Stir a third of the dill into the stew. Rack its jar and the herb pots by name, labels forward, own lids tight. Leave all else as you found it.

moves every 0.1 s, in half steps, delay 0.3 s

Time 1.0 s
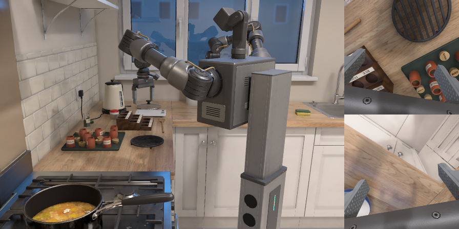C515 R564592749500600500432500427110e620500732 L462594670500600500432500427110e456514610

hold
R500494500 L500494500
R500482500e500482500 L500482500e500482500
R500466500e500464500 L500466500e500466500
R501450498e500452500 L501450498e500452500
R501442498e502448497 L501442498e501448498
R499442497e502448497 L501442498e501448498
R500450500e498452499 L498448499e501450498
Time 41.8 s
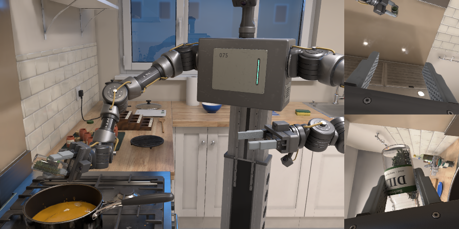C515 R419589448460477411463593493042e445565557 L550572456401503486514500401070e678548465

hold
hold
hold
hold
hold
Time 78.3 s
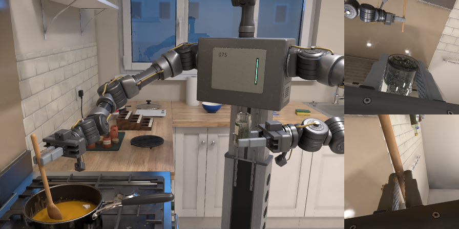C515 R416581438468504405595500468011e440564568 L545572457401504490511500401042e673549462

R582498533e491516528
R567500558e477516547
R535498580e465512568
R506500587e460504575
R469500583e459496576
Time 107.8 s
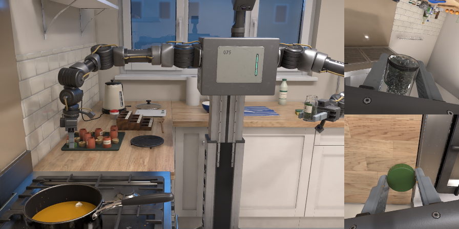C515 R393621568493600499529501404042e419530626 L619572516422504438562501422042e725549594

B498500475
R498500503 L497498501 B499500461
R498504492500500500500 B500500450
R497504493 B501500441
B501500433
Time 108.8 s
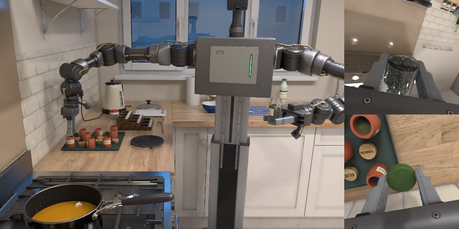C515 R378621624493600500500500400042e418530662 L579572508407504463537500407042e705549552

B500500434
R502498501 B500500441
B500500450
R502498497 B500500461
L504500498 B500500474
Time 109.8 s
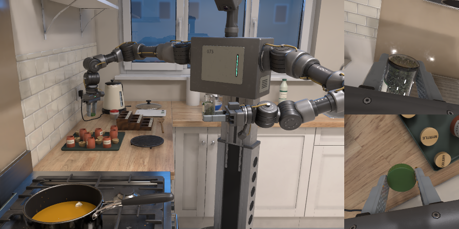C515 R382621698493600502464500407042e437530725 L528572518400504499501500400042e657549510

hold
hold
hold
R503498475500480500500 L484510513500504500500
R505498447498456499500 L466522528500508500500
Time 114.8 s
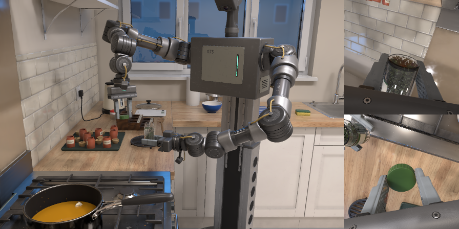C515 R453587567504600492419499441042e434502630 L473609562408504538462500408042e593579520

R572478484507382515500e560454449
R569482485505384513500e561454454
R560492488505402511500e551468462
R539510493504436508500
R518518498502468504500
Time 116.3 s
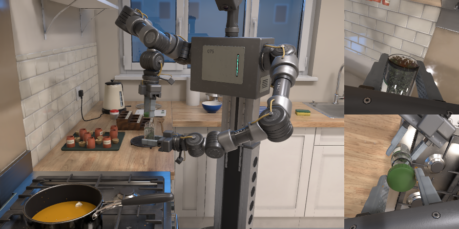C515 R478583560494600497545500411042e454489611 L473609562408504538462500408042e593579520

hold
hold
R500520500
R502538501
R503544499
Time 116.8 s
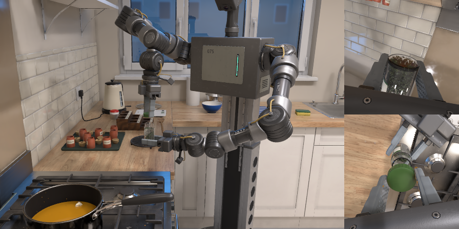C515 R478583560494600497545500411042e454489611 L473609562408504538462500408042e593579520

R501534498
R500526500 L500498500
R502520501500504500500
R502512501499528502500
R499506502499558502500
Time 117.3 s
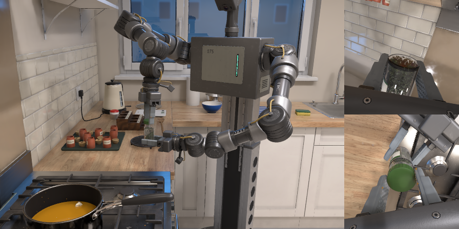C515 R478591559494600497545500411042e453494609 L473609562408504538462500408042e593579520

R499504502499584502500
R499504502500600500500
R499504502500608500500
R499504502499610502500e508502491
R499504502499610502500
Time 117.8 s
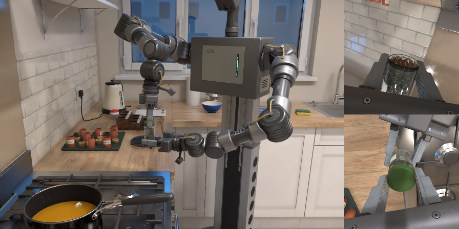C515 R478592560493600500506500400042e453497607 L473609562408504538462500408042e593579521

R501504503499608502500e506502495
R502506501500610500500e505500496
R500504500499610502500
R499504502499610502500
R501506503499610502500e493508503
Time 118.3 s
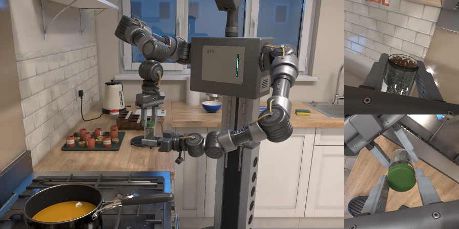C515 R478593560496600506420500441042e454499606 L473609562408504538462500408042e593579520

R501506503500610500500
R501504503502610501500
R502504501502610501500e484516509
R500506500502610501500e489504509
R502506501500610500500
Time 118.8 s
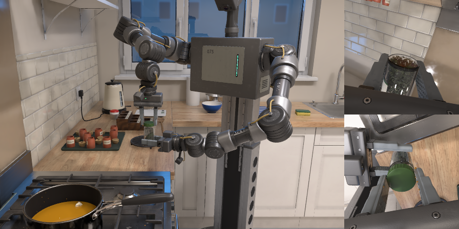C515 R478593560502600507404500527042e451501607 L473609562408504538462500408042e593579521

R501506503500610500500
R501506503502610501500e482520512
R500506500502610501500e492502509
R502506501502610501500
R502504501500610500500
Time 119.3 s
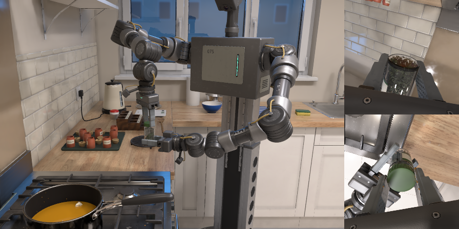C515 R478593560507600503454501589042e448503609 L473609562408504538462500408042e593579521

R502504501500610500500e486518510
R500506500500608500500e494504505
R500506500500610500500e502492501
R500506500500606500500
R502504501500588500500
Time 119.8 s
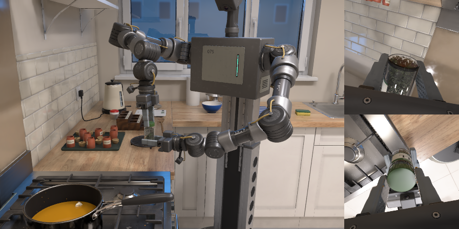C515 R478593560506600497542500591042e445506612 L473609562408504538462500408042e593579520

R502504501500568500500
R500506500500556500500e505492496
R500506500500550500500
R499504502500536500500
hold
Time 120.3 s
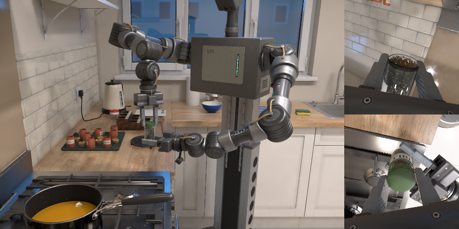C515 R479593560503600493591500541042e444506613 L474609562408504539461500408042e593579520

L500498500
R500504500
hold
R500504500500510500500e504496498
R500504500500524500500
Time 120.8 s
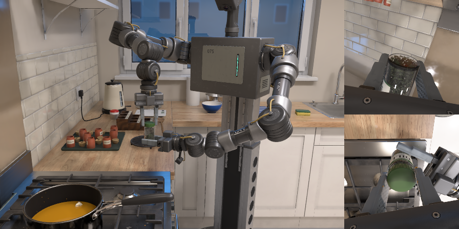C515 R478593560501600493597500524042e445504612 L473609562408504539461500408041e593579520

R500502500500536500500
R500502500498544499500
R498504499498542499500
hold
hold
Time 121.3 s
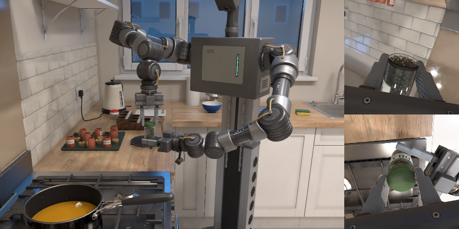C515 R478593560501600493599500514042e446503612 L474609562410504543457500410042e593578520

hold
R501504503 L498498496502490501528
hold
hold
L501504503501496498500
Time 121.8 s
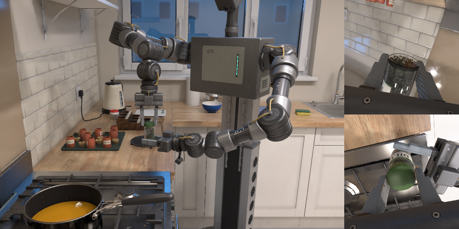C515 R478593559500600492600500502042e445504612 L474609562409504542458500409041e593578520

hold
hold
R500486500 L513500495
R496466502 L536498486
R476458513499506497500 L568492469500498500540e564484471
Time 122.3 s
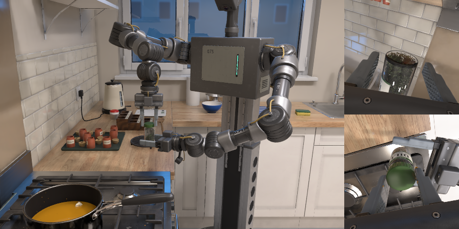C515 R478594560500600492600500498042e445505612 L473609562408503538462500408069e593579521

R448472530496518492500 L595480454500496500500e591472461
R417492550490530486500 L607462438500490500500e612462458
R393510567485536483500 L602442427500482500500e619456461
R381520581484540481500 L592426423500476500500e619448468
R381524591486540485500 L590418419499474502500e616444476
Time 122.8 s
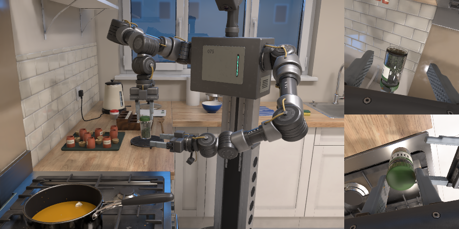C515 R470588564504599489599495488042e438503623 L490605553406504535465501406100e610575514

R391524597487538486500 L591416417499474502500
R401526601490538490500e464542657 L594418417499476502500
R406526608491538492500e478538658 L592418416502476501500
R410526615492538494500e493536658 L587420419502476501500
R417526623493536495500e506534653 L573434434500480500500
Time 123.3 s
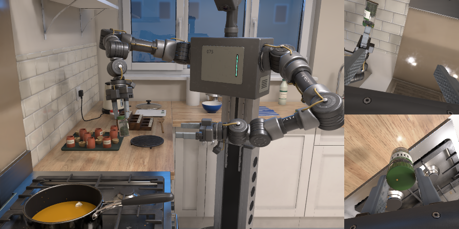C515 R445593583511597476590481461042e424511654 L510589535401504517483500401109e632564508

R424524630495536497500e518534649 L555448448499484502500
R432522633497536498500e530532643 L534468468499490502500
R440520636500536500500 L516484484
R448518639503536499500
R456516645504536501500 L501500498
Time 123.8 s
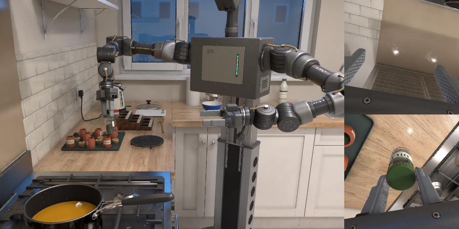C515 R424599613506594467573474437042e423520691 L528572519400503500500500400109e655550510

R464514647506536499500
R473512652507536500500
R482506653510536500500
R490504651513534499500e573510587
R497500651513534499500e573482580
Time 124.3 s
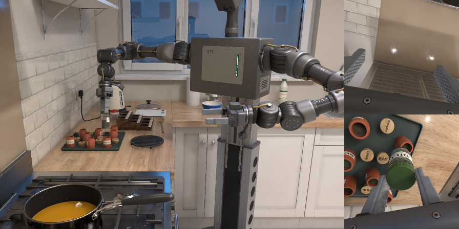C515 R413603648497595469550475417042e435529723 L529571517400503499501500400109e658549511

R505496654516534499500e575458574
R514490656516534499500e579436565
R522486651517534497500e574418554
R529480651517534497500e575408542
R537476647517532497500e575424535 L500500500
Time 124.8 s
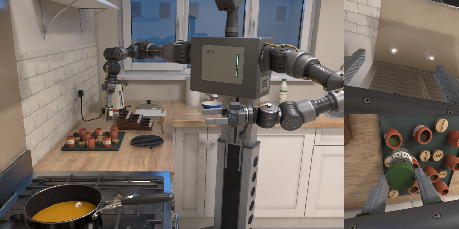C515 R412604685490598481524484404042e454529744 L529571517400503499501500400109e658549511

R540476639515530496500e575444532
R539480622513528495500e565454526
R532496595511522495500e541460511
R519518557507512497500e518478503
R507526525
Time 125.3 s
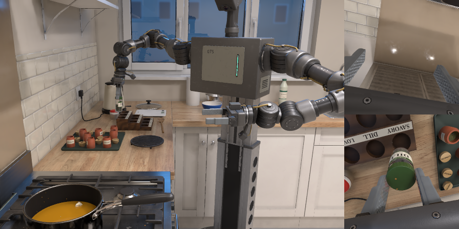C515 R420599721490599496497496400042e473511755 L529571517400503499501500400109e658549511

R501518506
hold
hold
hold
hold
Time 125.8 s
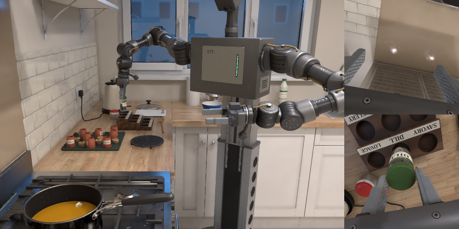C515 R424602731492600501489500401042e478507756 L529572517400503499501500400109e658549511

hold
R498518499500490500500
R498534499500480500500
R498538499500482500500
R500532500
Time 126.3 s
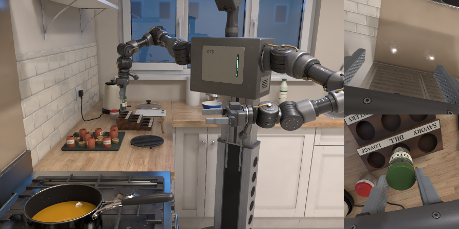C515 R424602731492600501490500401042e478507756 L529571517400503499501500400109e658549511

R500528500
R500528500
R500518500
hold
hold
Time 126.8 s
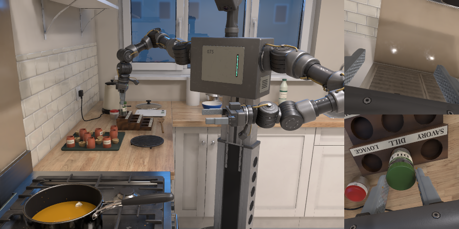C515 R423611731492600500499500400042e476510756 L529571517400503499501500400109e658549511

R502500501500500500516
hold
hold
hold
hold
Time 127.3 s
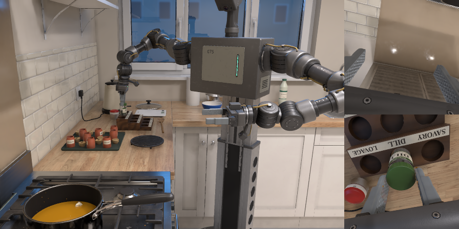C515 R423612731491600500499500400042e475511756 L529572517400503499501500400109e658549511

hold
R499496497
R499478497
R498458496500496500489
R493446483500480500500
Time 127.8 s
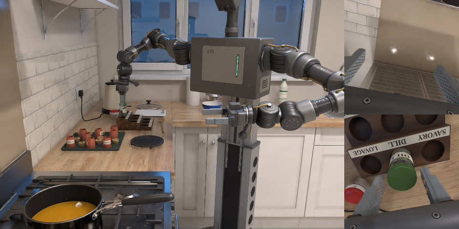C515 R423612731492600500499500400058e475511756 L529571517400503499501500400109e658549511

R483446461499456497500
R469466432501426496500e454492475
R460494414501404496500e432510465
R456520406502392497500
R456534409502388497500
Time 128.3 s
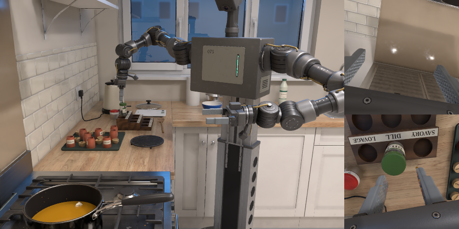C515 R421602726493600498518500402047e475507755 L529571518400503499501500400109e658549510

R459544411504386498500
R463552416504388498500
R464560419503388499500
R464564422503388499500
R464566426504390501500
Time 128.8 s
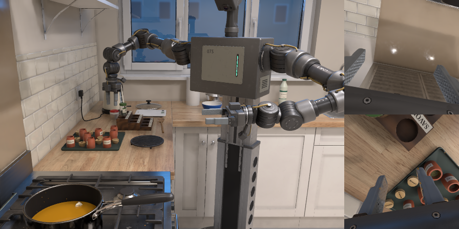C515 R410610702499600497593500463047e452513741 L529571517400503499501500400109e658549511

R466564430503396502500
R473554445503416502500
R483538461503438502500
R492518480502466501500
hold
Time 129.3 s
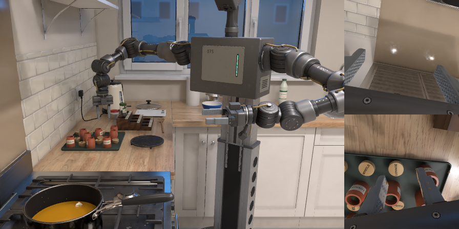C515 R402624686501600499591499542047e439524728 L529572517400503499501500400109e658549511

R500500500499498502500
hold
hold
hold
R500516500
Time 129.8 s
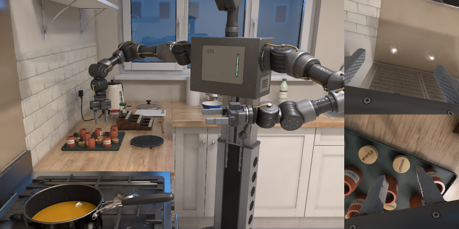C515 R400628682500600500580500560047e435530723 L529571517400503499501500400109e658549511

R500534500
R500552500
R497558501
R498552499
R500540500
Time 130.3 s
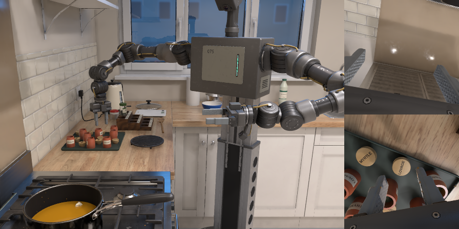C515 R400632682500600500580500560047e435531722 L529571517400503499501500400109e658549511

R502524501
R502510501500500500473
R500500500
hold
hold
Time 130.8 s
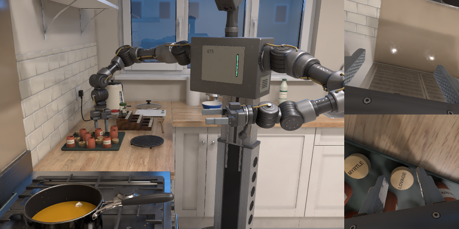C515 R400642682500600500580500560047e433536719 L529572517400503499501500400109e658549511

R500496500
R500478500
R498454499
R495430494
R483418486500496500500
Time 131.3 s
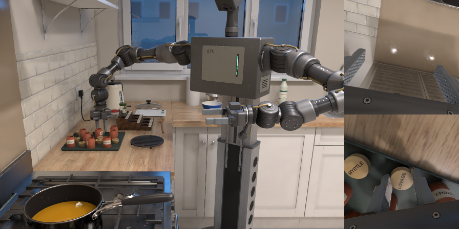C515 R400642682500600500580500560033e433536719 L529572517400503499501500400109e658549511

R459420464500488500500
R434430444500480500500
R417462430501476498500
R414492428503478499500e458540396
R432512441502482501500e462528403
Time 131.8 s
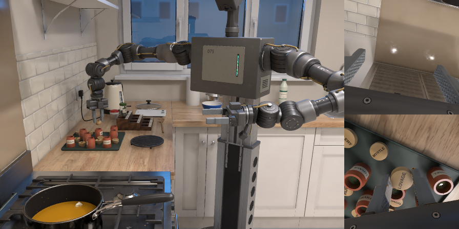C515 R393623677500600499576500565033e432533717 L529571518400503499501500400109e658549511

R451512459501488503500e476512430
R476510481e487506462
Re496500488
R500500500
R500500500500498500500
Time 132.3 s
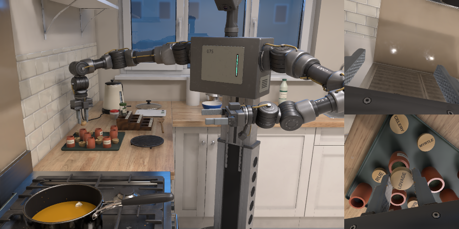C515 R379623664501600500567500575033e426539700 L529572517400503499501500400109e658549511

hold
hold
hold
R501512498
R501526498
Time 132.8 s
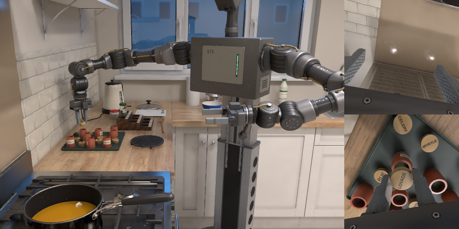C515 R378623664500600500566500575033e425539698 L529572517400503499501500400109e658549511

R501532498
R500530500
R500528500
R500530500
R500532500
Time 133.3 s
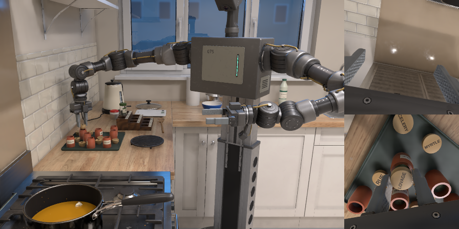C515 R378629664500600500566500575033e425541697 L529572517400503499501500400109e658549511

R500536500
R500538500
R500536500
R499518502
R499496502
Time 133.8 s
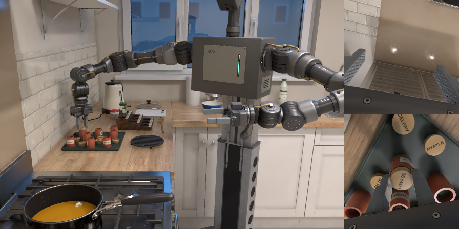C515 R378631664499600500566501575033e425543696 L531571517400503499501500400109e658549511

R499470502
R500446500
R503434499
R504442501e500466510
R503466499e499476504
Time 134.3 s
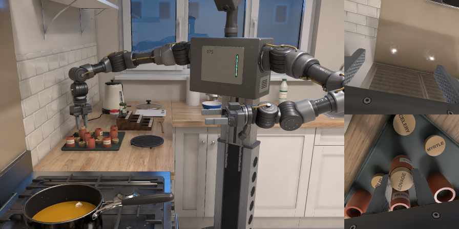C515 R378627664500600500566500575033e425541697 L528572517400503499501500400109e658549510

R500488500
hold
hold
R500498500
hold
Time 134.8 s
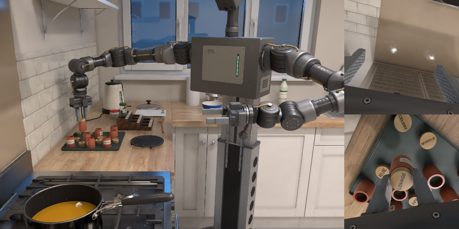C515 R378620664500600500566500575033e425536698 L529571517400503499501500400109e658549511

R499494512500506500500
R496490534500514500500
R495484567500526500500
R492476599499536502500
R497468624498546503500
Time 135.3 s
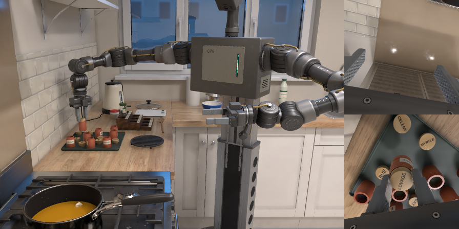C515 R378619665500600500568500574033e425536698 L529572517400503499501500400109e658549511

R503462636498552503500
R515462640499554502500
R524462638499554502500
R539466634500554500500
R556468629498554499500
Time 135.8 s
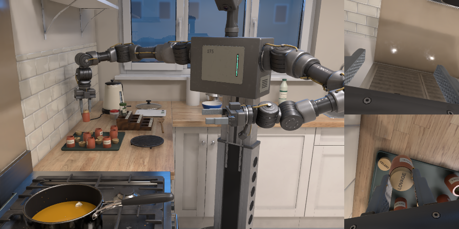C515 R378613692498600499589502546033e431531714 L529571518400503499501500400109e658549511

R574470624498554499500e581436590
R590472616500554500500e588414580
R602474602501554498500e594420572
R613480590499554497500
R617492581499554497500
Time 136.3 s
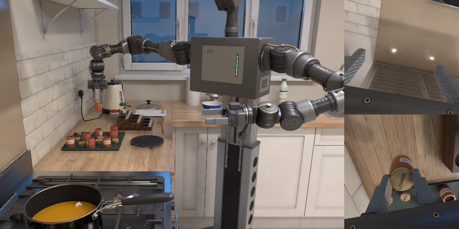C515 R390605724498600499600502502033e446520736 L529572517400503499501500400109e658549511

R616500571499552497500
R598514556499542497500
R570532536499528497500
R538548519499514497500
R513556506501506498500
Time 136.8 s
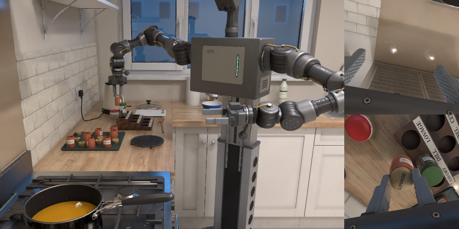C515 R417602744499600500591501458033e470507753 L529571517400503499501500400109e658549511

R500552500
R498542499
R502532501e496522502
R502526501
R502520501
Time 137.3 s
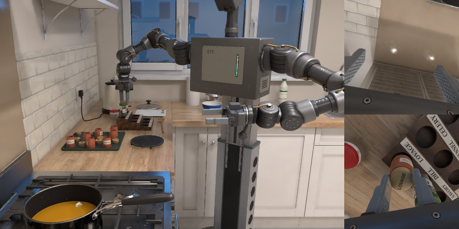C515 R424614747500600500586500449033e476511756 L529572517400503499501500400109e658549511

hold
hold
hold
hold
R498502499500500500514
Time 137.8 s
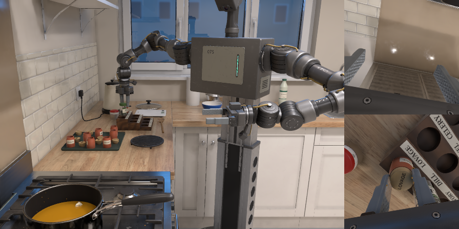C515 R425619748500600500586500449033e475515756 L529571517400503499501500400109e658549510

hold
hold
hold
R502496501
R502476501
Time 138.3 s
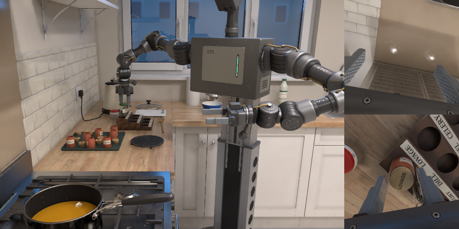C515 R424619747500600501586500449047e474515756 L529571517400503499501500400109e658549510

R499452497
R489432485
R474426467
R447440436
R423462408
